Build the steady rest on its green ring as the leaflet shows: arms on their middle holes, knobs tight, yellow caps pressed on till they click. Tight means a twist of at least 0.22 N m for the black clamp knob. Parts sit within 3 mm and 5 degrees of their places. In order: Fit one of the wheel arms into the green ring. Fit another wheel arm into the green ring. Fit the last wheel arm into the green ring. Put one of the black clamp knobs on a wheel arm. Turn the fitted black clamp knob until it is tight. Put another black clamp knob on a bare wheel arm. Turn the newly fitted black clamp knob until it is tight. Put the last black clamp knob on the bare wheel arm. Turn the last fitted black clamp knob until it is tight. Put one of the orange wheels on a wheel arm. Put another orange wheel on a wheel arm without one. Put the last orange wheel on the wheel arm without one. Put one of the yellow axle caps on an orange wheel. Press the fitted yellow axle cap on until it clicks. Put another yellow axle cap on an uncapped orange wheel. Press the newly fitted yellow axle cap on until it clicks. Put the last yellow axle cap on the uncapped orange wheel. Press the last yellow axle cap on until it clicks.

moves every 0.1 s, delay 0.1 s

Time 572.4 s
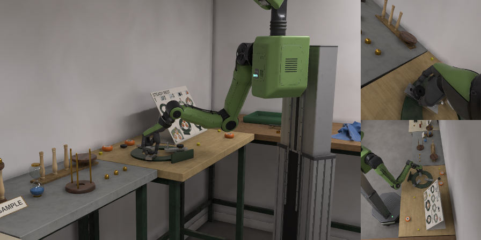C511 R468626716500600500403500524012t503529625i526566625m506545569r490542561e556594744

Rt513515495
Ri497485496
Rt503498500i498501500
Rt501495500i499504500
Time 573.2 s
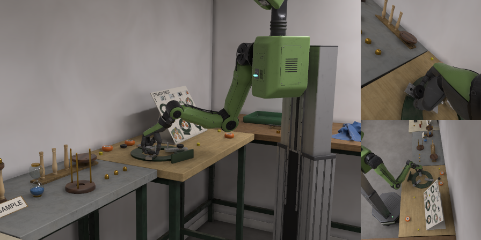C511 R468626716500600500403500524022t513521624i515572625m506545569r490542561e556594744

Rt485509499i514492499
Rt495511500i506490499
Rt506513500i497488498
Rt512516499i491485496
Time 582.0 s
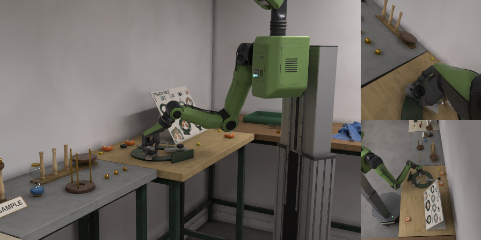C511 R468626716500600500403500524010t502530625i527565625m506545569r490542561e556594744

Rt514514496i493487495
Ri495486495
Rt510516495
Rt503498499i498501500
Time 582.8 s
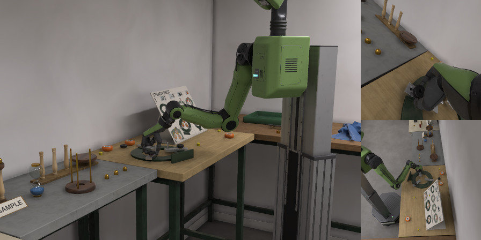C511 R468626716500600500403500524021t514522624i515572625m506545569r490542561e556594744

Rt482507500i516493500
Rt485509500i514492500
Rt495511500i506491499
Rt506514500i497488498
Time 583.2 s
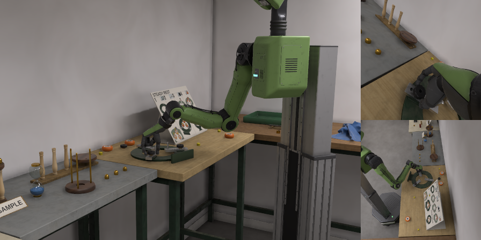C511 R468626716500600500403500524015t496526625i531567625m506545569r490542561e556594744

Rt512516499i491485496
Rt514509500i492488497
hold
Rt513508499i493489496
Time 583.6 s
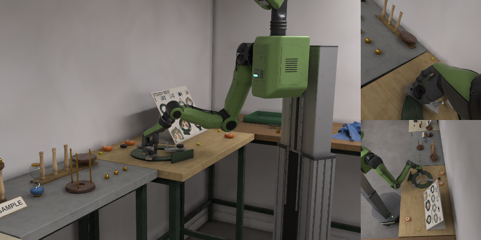C511 R468626716500600500403500524005t499534625i531562625m506545569r490542561e556594744

Rt512509498i492489495
Rt514510497i492489495
Rt514511496i492488495
Rt514513496i493487495
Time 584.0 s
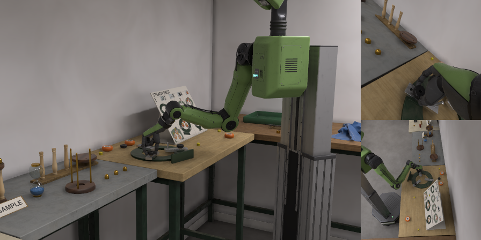C511 R468626716500600500403500524011t503529625i526565625m506545569r490542561e556594744

Rt513514495i494486495
Rt511516495i496485495
Rt504499500i496501500
Rt501497500i498503500
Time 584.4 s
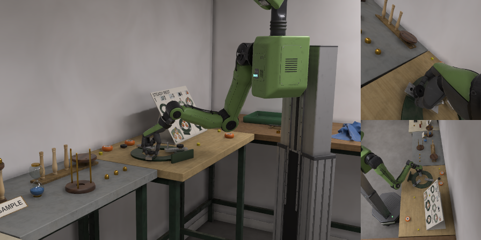C511 R468627716500600500403500524016t513525625i517568625m506545569r490542561e556594744

Rt500496500i499505500
Rt497497499i503503499
Rt490500500i510500500
Rt483505500i515495500
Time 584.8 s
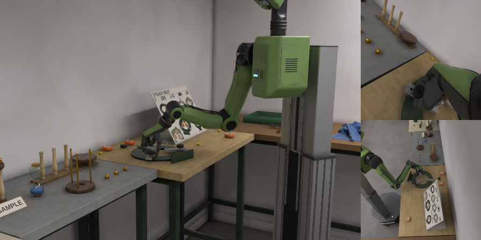C511 R468626716500600500403500524022t514521625i515572625m506545569r490542561e556594744

Rt483509500i516491500
Rt491510500i509491500
Rt502512500i500489499
Rt510515499i492486497
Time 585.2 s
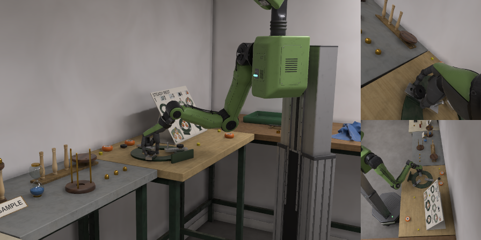C511 R468626716500600500403500524012t495528625i533565625m506545569r490542561e556594744

Rt512515498i491485495
Rt513509499i493489496
Rt513508499i493489496
Rt513507499i492489496
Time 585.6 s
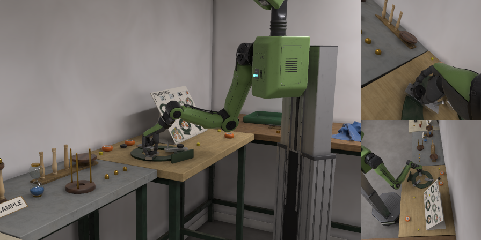C511 R468626716500600500403500524004t499534624i531562625m506545569r490542561e556594744

Rt513509498i491489495
Rt514510497i491488495
Rt514512496i492488495
Rt514514495i494486495
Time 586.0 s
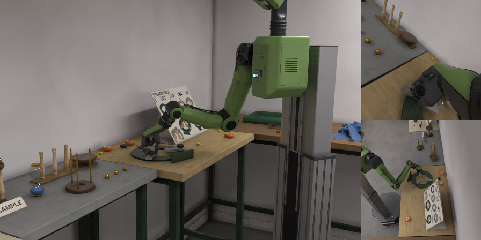C511 R468626716500600500403500524012t504528625i524566625m506545569r490542561e556594744

Rt512515495i496486495
hold
Rt503498500i498502500
Rt501495500i499505500
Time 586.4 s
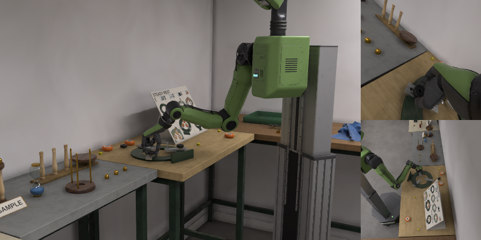C511 R468627716500600500403500524016t513525624i516568625m506545569r490542561e556594744

Rt499495500i501504500
Rt493498500i507502500
Rt486503500i514497500
Rt482508500i516492500
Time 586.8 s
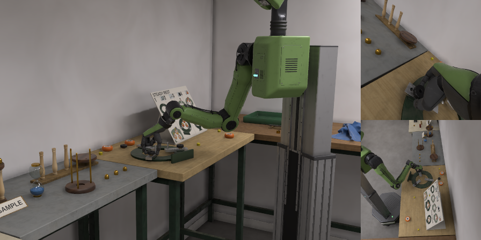C511 R468626716500600500403500524023t512521624i517573625m506545569r490542561e556594744

Rt487510500i512491500
Rt497511500i503490499
Rt507514499i495487497
Rt512515499i491485496
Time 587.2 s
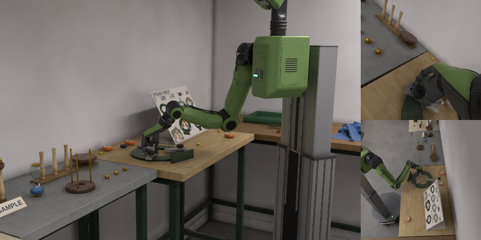C511 R468626716500600500403500524010t495530624i533563625m506545569r490542561e556594744

Rt513509500i492488497
Rt513508499i493489496
Rt514508499i493489496
Rt514510498i493489495
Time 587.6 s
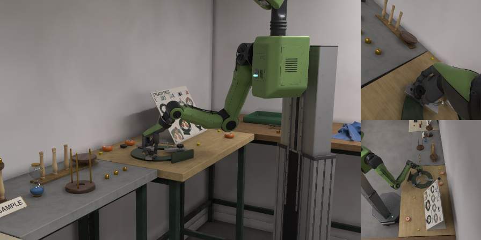C511 R468626716500600500403500524007t499532625i530563626m506545569r490542561e556594744

Rt514511497i492488495
Rt514512496i491488495
Rt514513496i492487495
Rt513514495i494486495
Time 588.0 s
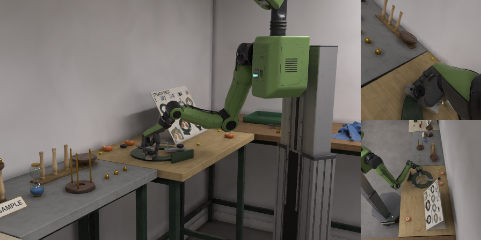C511 R468627716500600500403500524013t505528625i524566625m506545569r490542561e556594744

Rt511516495i497485495
Rt503499500i497501500
Rt501496500i499504500
Rt500495500i500505500
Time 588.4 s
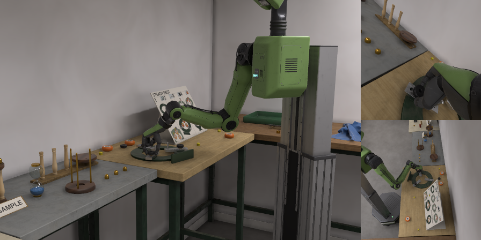C511 R468627716500600500403500524017t514525624i515568625m506545569r490542561e556594744

Rt496497500i505503500
Rt488501500i511499500
Rt483506500i516494500
Rt484510499i515491499
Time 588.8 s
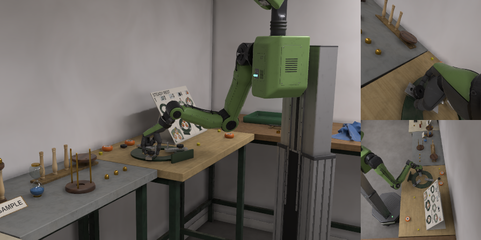C511 R468626716500600500403500524023t510521625i520573625m506545569r490542561e556594744

Rt493511499i507490499
Rt504513499i498488498
Rt511515500i492486497
Rt514509500i492488497
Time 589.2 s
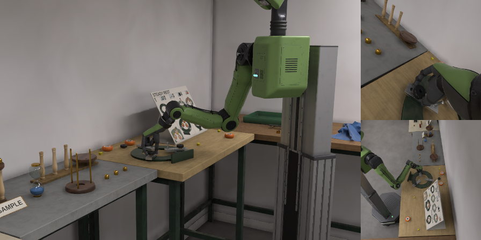C511 R468626716500600500403500524006t496532624i533562624m506545569r490542561e556594744

hold
Rt513509499i492489496
Rt513509498i492489495
Rt513510497i491489495
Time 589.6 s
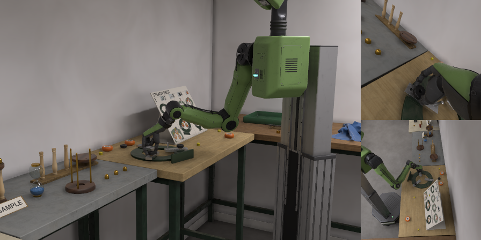C511 R468626716500600500403500524007t500531625i530563625m506545569r490542561e556594744

Rt514511497i492488495
Rt514513496i493487495
Rt513514495i494486495
Rt511516495i495486495
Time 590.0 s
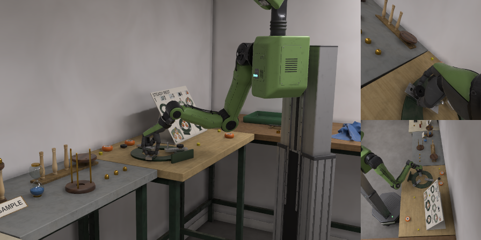C511 R468626716500600500403500524015t507526625i522567625m506545569r490542561e556594744

Rt504500500i495500500
Rt502498500i498503500
Rt500495500i500505500
R500500500t498497499i503503499
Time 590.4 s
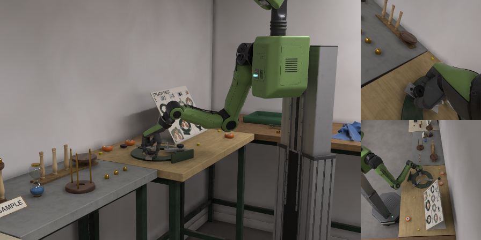C511 R468626716500600500403500524019t514524625i515570625m506545569r490542561e556594744

Rt491499500i508500500
Rt485504500i515496500
Rt483508500i516492500
Rt489510500i511491500
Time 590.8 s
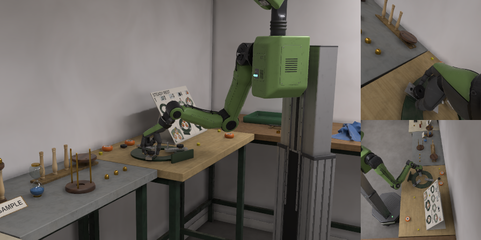C511 R468627716500600500403500524022t506522625i523571625m506545569r490542561e556594744

Rt499512500i501489499
Rt509515499i494486497
Rt512515499i491485496
Rt513509499i492488496
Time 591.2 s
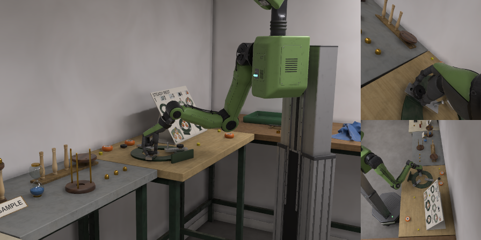C511 R468627716500600500403500524005t497533625i532562625m506545569r490542561e556594744

Rt513508499i492489496
Rt514508499
Rt513509498i492489495
Rt514510497i492488495
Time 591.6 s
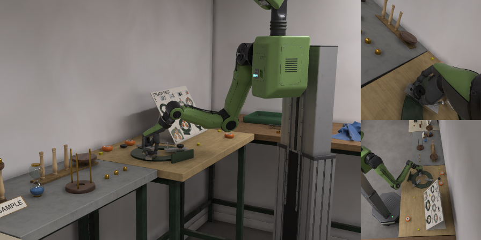C511 R468627716500600500403500524008t501531625i529563625m506545569r490542561e556594744

Rt514511496i491488495
Rt514513496i493487495
Rt513515495i494486495
hold
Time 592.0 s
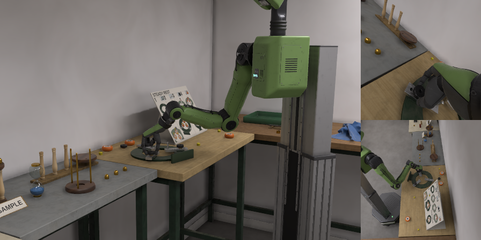C511 R468627716500600500403500524014t507527624i521567625m506545569r490542561e556594744

Rt503499500i497501500
Rt500496500i499504500
Rt499495500i501505500
Rt494498500i506502500
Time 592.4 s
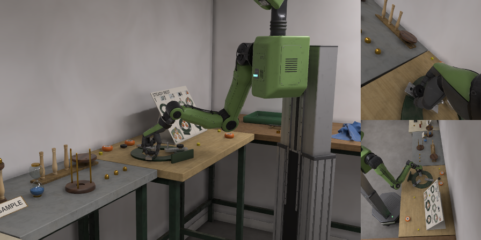C511 R468627716500600500403500524019t514523625i515570625m506545569r490542561e556594744

Rt487502500i512498500
Rt483507500i516493500
Rt485509499i514491500
Rt495511499i506490499
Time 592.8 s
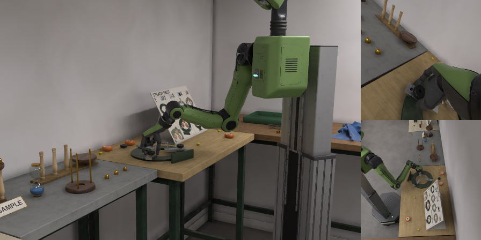C511 R468627716500600500403500524019t502523625i527570625m506545569r490542561e556594744

Rt505513500i496488498
Rt512515499i491485496
Rt514509500i492488496
Ri493489496
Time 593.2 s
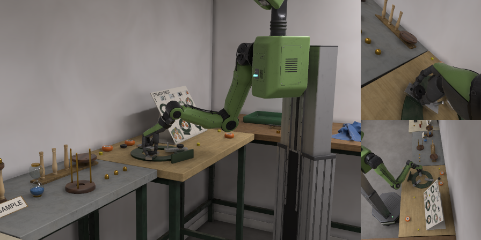C511 R468626716500600500403500524005t498533624i531562625m506545569r490542561e556594744

Rt513508499i493489496
Rt513509498i492489495
Rt513510497i491489495
Rt514511496i491488495
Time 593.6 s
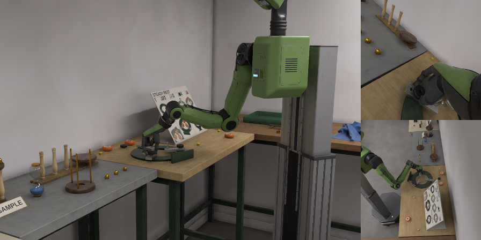C511 R468626716500600500403500524009t501530625i529564625m506545569r490542561e556594744

Rt514513496i492487495
Rt513514495i494486495
Ri496485496
Rt504499500i497501500
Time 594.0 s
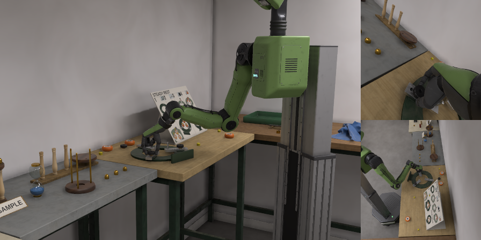C511 R468627716500600500403500524016t510526625i518568625m506545569r490542561e556594744

Rt501497500i499503500
Rt500496500i500505500
Rt496497500i503503500
Rt490500500i510500500
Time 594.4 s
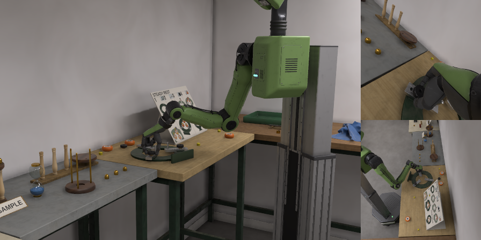C511 R468627716500600500403500524021t514523624i515571625m506545569r490542561e556594744

Rt483505500i515495500
Rt483509500i515491500
Rt491510499i509491499
Rt502512499i500489498
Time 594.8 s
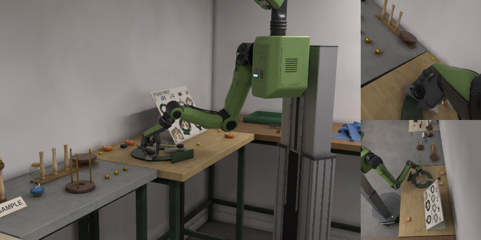C511 R468627716500600500403500524017t498525625i530568625m506545569r490542561e556594744

Rt510515499i493486496
Rt512514499i491485496
Rt512508500i492488497
Rt513508499i493489496
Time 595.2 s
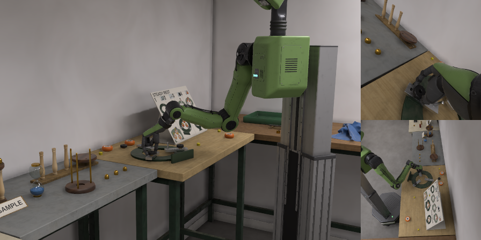C511 R468627716500600500403500524004t498534624i531562625m506545569r490542561e556594744

Rt514508499i493489496
R501501500t514509498i492489495
Rt515510497i492488495
Rt514511496i492488495
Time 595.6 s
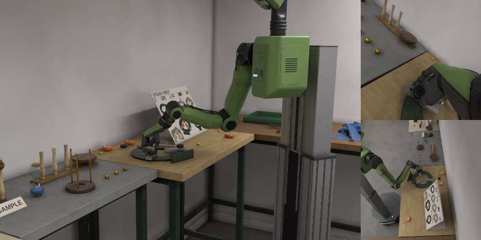C511 R468627716500600500403500524009t502530625i527564625m506545569r490542561e556594744

Rt513513496i493486495
Rt512514495
Rt510516496i497485496
Rt503498500i498502500
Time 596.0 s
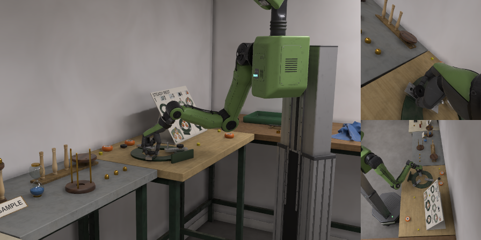C511 R468627716500600500403500524016t511526624i517568625m506545569r490542561e556594744

Rt501495500i499505500
Rt498495500i501504500
Rt493498500i507501500
Rt486503500i514497500
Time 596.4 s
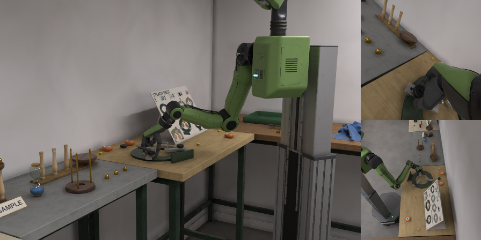C511 R468627716500600500403500524022t514522624i515572625m506545569r490542561e556594744

Rt483508500i517492500
Rt487510499i512491499
Rt497511500i503490499
Rt507514499i495487497
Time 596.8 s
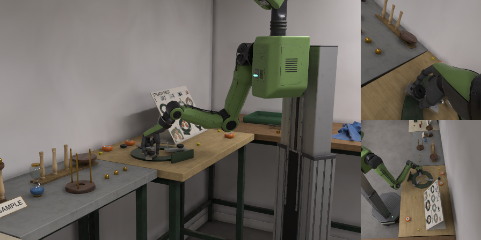C511 R468627716500600500403500524014t496527625i532566625m506545569r490542561e556594744

Rt512515499i491485496
R500500500t513509500i492488497
hold
Rt513508499
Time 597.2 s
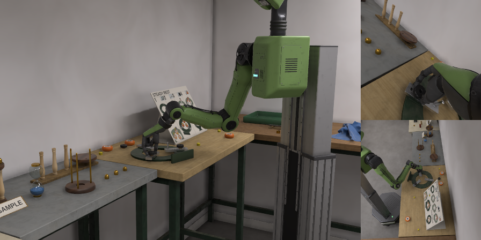C511 R468627716500600500403500524005t498533624i531562625m506545569r490542561e556594744

Ri494488496
Ri494488495
Rt511510498i493488495
Rt511511498
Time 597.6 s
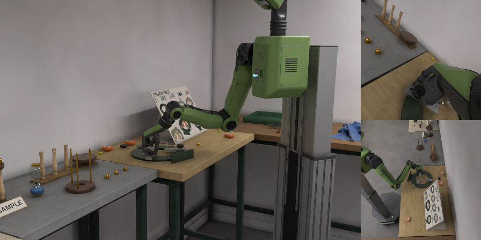C511 R468627716500600500403500524009t501530625i529563625m506545569r490542561e556594744

Rt511511498i494488496
Rt511512498
Rt506514497
Rt501506499i499494498
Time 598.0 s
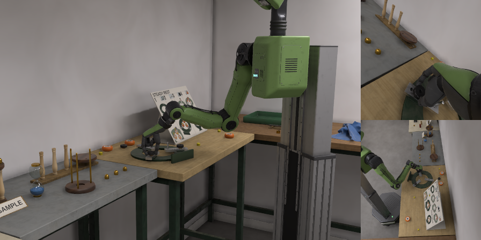C511 R468627716500600500403500524012t504528625i526565625m506545569r490542561e556594744

Rt497498499i503502499
Rt497496500i503503500
Rt501495500i499504500
Rt506494500i493505500
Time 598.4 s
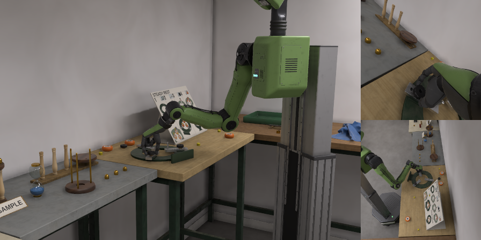C511 R468627716500600500403500524013t502528624i527567625m506545569r490542561e556594744

Rt511495500i489505500
Rt511497500i489503500
Rt500501500i500499500m500500501
Rt504499500i498500500m500499504r500498504
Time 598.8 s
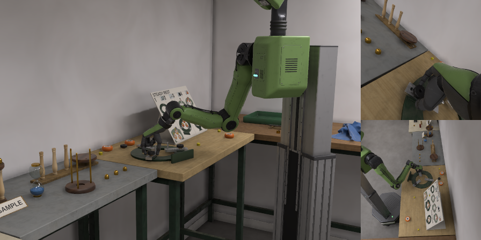C511 R468627716500600500403500524023t511521624i517573625m506545569r490542561e556594744

Rm500499504
Rt505506500i496499500m500499504r500498504
Rt502506500i498497500
hold
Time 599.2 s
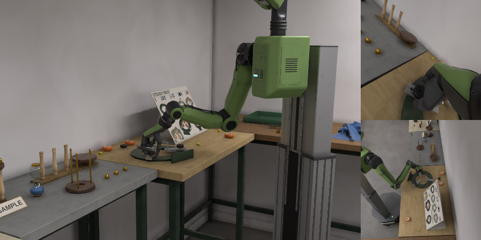C511 R468627716500600500403500524022t514521624i516573625m506544573r490540565e556594744

Rt501500500i500496500
Ri500496500
Rt501504499i501497500
Rt501511498i501493499m500500498r500501498
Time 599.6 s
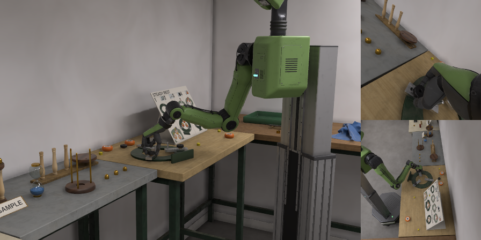C511 R468627716500600500403500524018t515523625i515570625m506544574r490540566e556594744

Rt501516496i502488497m500500497r500500497
Rt501516496i501487497
Rt501516496i501486496m500500497r500500497
Rm500500497r500500497
Rm500500497
